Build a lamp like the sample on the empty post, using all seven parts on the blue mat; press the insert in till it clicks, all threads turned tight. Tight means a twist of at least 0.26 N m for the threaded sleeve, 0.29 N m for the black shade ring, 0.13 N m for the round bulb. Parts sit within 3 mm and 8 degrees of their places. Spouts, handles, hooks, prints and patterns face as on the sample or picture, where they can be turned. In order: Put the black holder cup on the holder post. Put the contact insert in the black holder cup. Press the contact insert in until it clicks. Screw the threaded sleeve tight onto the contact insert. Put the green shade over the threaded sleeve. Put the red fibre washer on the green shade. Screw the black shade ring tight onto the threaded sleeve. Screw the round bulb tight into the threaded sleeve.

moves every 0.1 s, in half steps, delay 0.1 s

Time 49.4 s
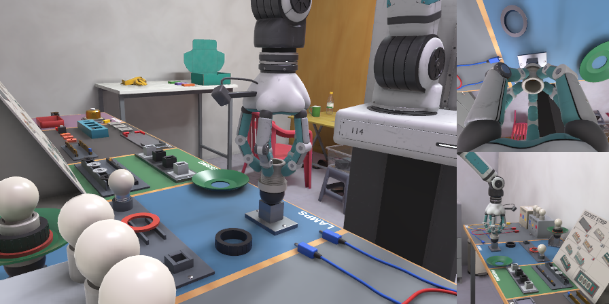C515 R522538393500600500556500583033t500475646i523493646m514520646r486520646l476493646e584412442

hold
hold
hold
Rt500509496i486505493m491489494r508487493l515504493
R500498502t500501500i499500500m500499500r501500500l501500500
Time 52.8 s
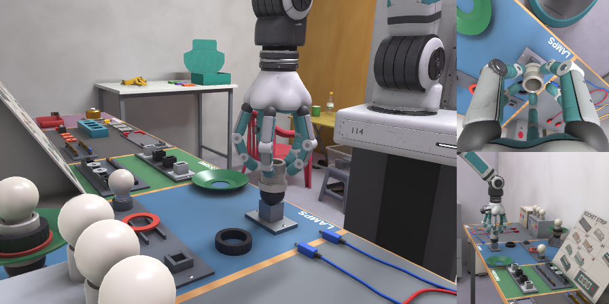C515 R522537393500600500547500412051t500467647i532490647m520527647r481527646l468490646e585412442

R500500502500432500500
R500500502500460500500
hold
hold
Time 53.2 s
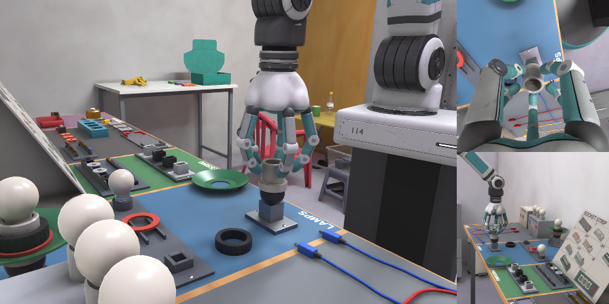C515 R522537393500600500579500439051t500467647i532490647m520527647r481527646l468490646e585412442

hold
Rt500503500i496501500m498497500r502497500l503500500
R500500502t500505500i495502500m497496500r502496500l504501500
Rt500505500i495502500m497496500r503496500
Rt500505500i495502500m497496500r503496500l504501500
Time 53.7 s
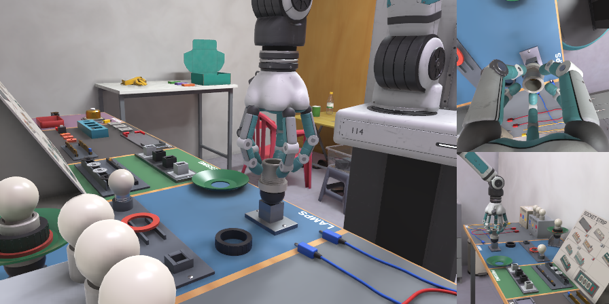C515 R522537393500600500579500438045t500470647i528491647m518525647r482525647l471490646e585412442

R500500502t500505500i495502500m497496500r503496500l504501500
R500502502500504500500t500505500i495502500m497496500r503496500l504501500
R500502502500524500500t500501500i499500500m500499500r501498500l504501500
R500500502500548500500r500500499l504502500
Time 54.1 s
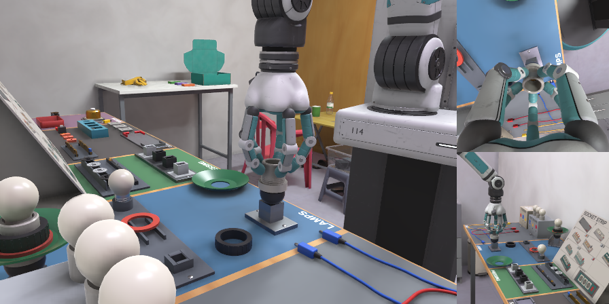C515 R522538393500600500577500436037t500475647i525492647m516522647r484522647l475492646e585412442

R500502502500574500500t500505498i492503497m496494497r504494497l505502498
R500502502500596500500t500513494i482507491m489486492r510486492l514505493
R500500502500606500500t500520490i474509484m483478485r515478486l523507486
R500500502500606500500t500520489i473510483m483477484r516477485l525507485
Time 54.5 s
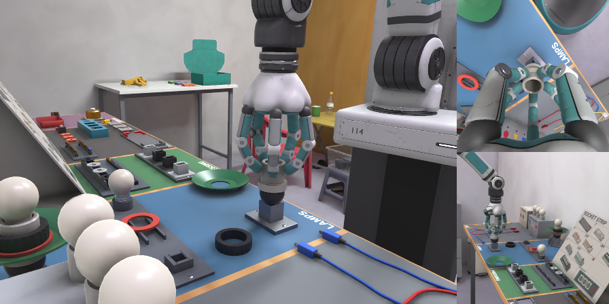C515 R522538393500600500529500404034t500476647i523492647m515520646r485521646l476492646e585412442

R500500502500606500500
R500500502500606500500m484478485
R500500502500606500500
R500500502500606500500
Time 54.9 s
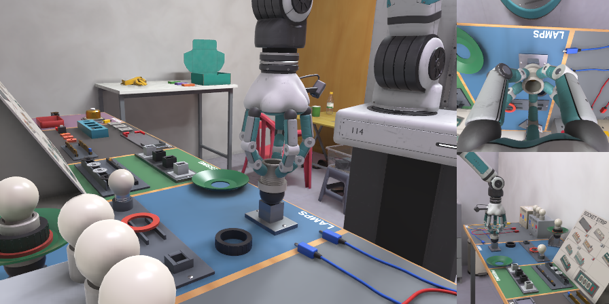C515 R522538393500600500453500412033t500476646i523493646m515520646r486521646l477492646e585412442

R500500502500606500500
R498500502500606500500
R498500502500606500500
R500500502500606500500
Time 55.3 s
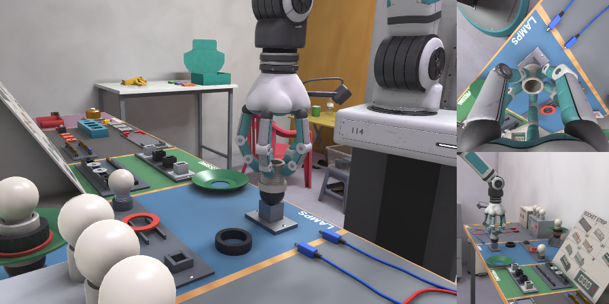C515 R522538393500600500404500471033t500476646i523493646m515520646r486521646l477492646e584412442

R500500502500606500500
R500500502500606500500
R499500504500606500500
R501500504500606500500
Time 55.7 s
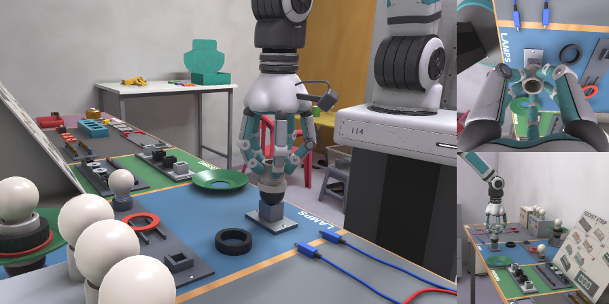C515 R522538393500600500412500547033t500476646i523493646m515520646r486521646l477492646e584412442

R500500502500606500500
R500500502500606500500
R500500502500606500500i474509485m483479485r515477485l524509485
R501500504500606500500
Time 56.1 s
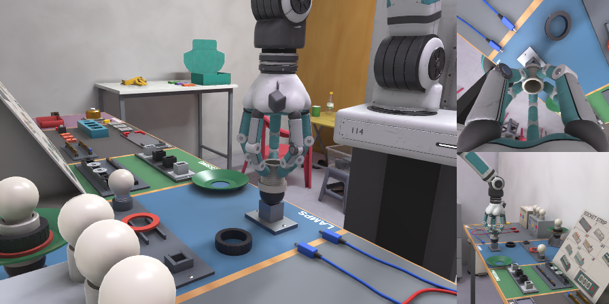C515 R522538393500600500480500598033t500476646i523493646m515520646r486521646l477492646e584412442

R501500504500606500500
R500500502502604500500
R500500502502590500500
R500500502500568500500
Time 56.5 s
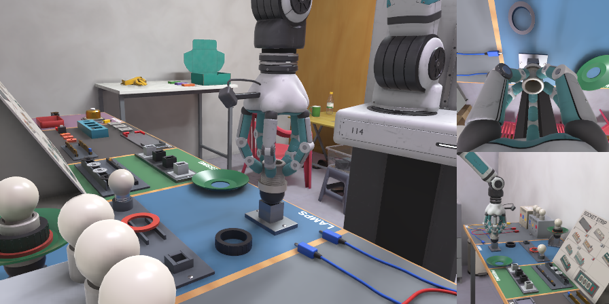C515 R522538393500600500544500590033t500477646i522493646m514520646r485521646l477492646e584412442

R501500504500538500500
R500500502500514500500
hold
hold
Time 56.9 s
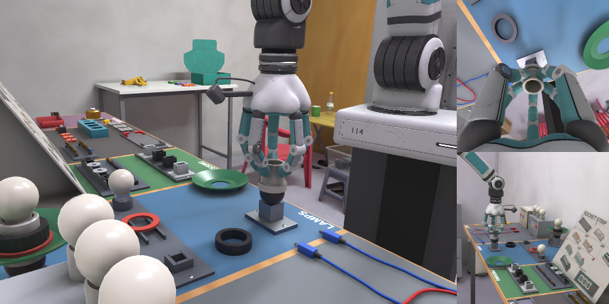C515 R522538393500600500565500576033t500477646i522493646m514520646r485521646l477492646e584412442

Rt500514493i481507489m487483489r511482489l519507489
R501498504t500505498i493503497m496494497r504494497l507502497
Rt500499500i500500501m501500500r500500501l499500500
R500496502i501500500r500501500
Rm500501500
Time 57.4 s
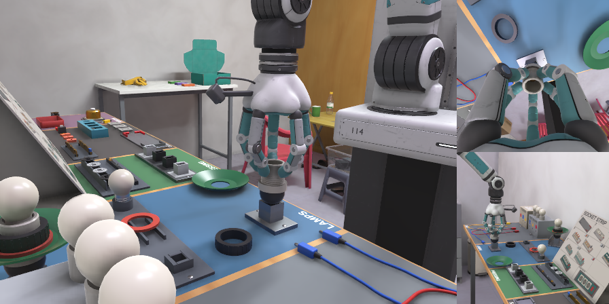C515 R522538393500600500565500576037t500474647i524492647m516522647r484522647l475491646e584412442

R500496502500496500500t500500499i500500499r500500499l500500499
R500496502500476500500t500497499i502499499m501502499r499502499l498499499
R500496502500452500500t500492499i507497499m504505499r496505499l493498499
R500498502500426500500t500492500i508497499r495506499l493498500
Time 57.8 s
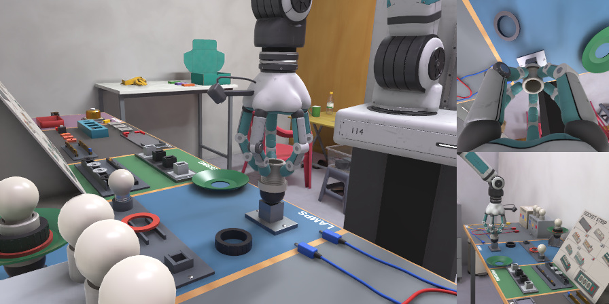C515 R522537393500600500550500587042t500471646i526491646m517524646r483524646l473491646e585412442

R500498502500406500500t500495501i506498500r497503500l495499501
R500500502498396500500t500499501i502500501m501501501l499500501
R500500502498394500500l500500501
R500498502500394500500
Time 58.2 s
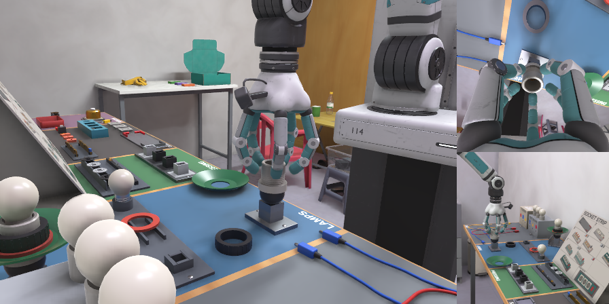C515 R522538393500600500479500598051t500467647i532490647m519527647r480527646l468490646e585412442

R500498502500394500500
R500498502500394500500
R500498502500394500500
R500498502500394500500
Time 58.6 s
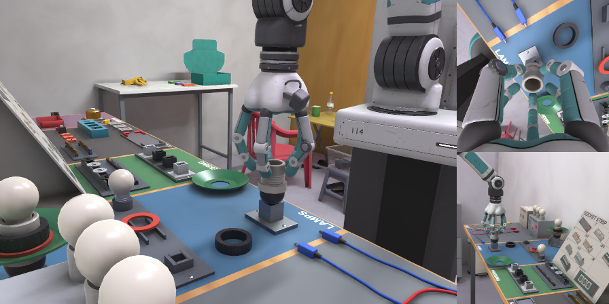C515 R522537393500600500416500555051t500467647i531490647m519527647r480527646l468490647e585412442

R500500502500396500500
R500500502500396500500
R500498502500394500500
R500498502500394500500
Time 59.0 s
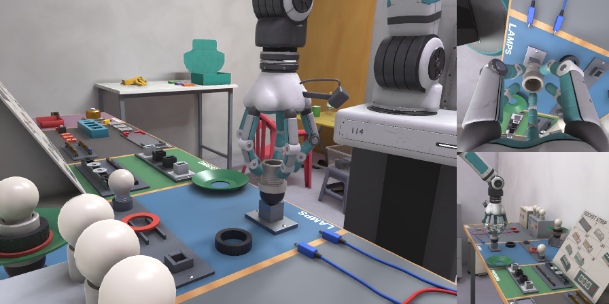C515 R522537393500600500402500480051t500467647i531490647m519527647r480527646l468490647e585412442

R500498502500394500500
R500500502500394500500
R500500502500394500500
R500498502500394500500
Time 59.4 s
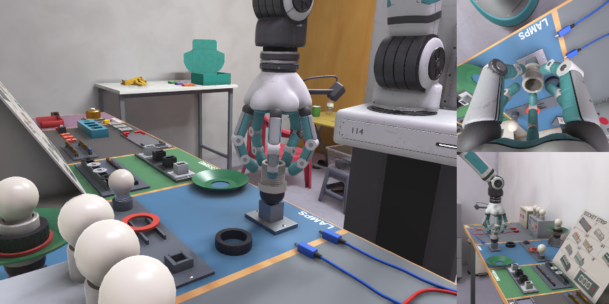C515 R522538393500600500453500412051t500467647i531490647m519527647r480527646l468490647e585412442

R500498502500394500500
R500498502500394500500
R500500502500394500500
R498498502500394500500
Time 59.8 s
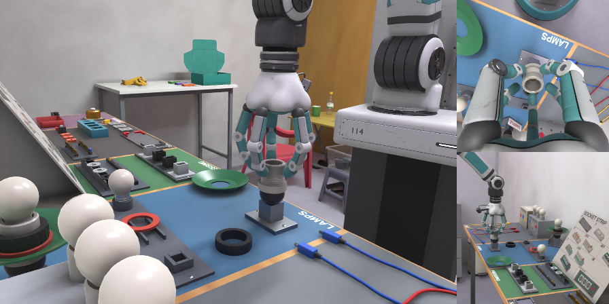C515 R522538393500600500519500402051t500467647i531490647m519527647r480527646l468490647e585412442

R498498502500398500500
R500498502500412500500
R502500502500430500500
R500498502500460500500
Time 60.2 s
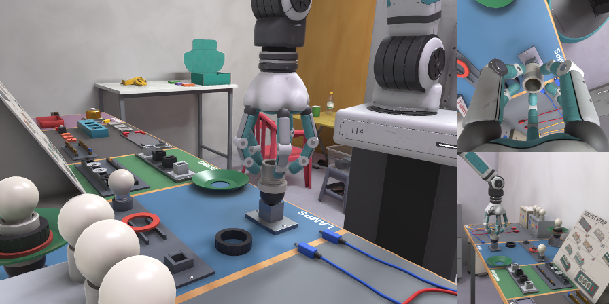C515 R522538393500600500577500437051t500467647i531490647m519527647r480527646l468490647e585412442

R500498502
hold
hold
R500500502t500504500i496501500m498496500r501498501l504501500
Rt500505500i494502500m497495500r502497501l505502500
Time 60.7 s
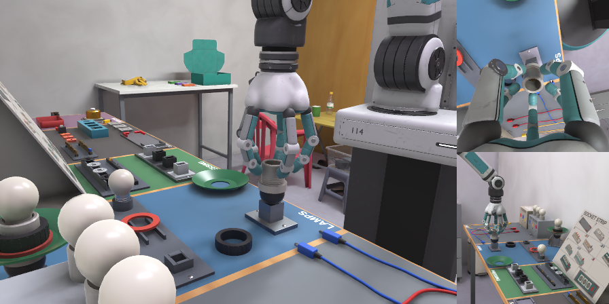C515 R522537393500600500579500438051t500467647i531490647m519527647r480527646l468490647e585412442

R500502502t500505500m497495500l505502500
Rt500505500i494502500m496495500r503496500l505502500
Rt500505500i494502500m496495500r504495500l505502500
R500500502500504500500t500505500i494502500m496495500l505501500
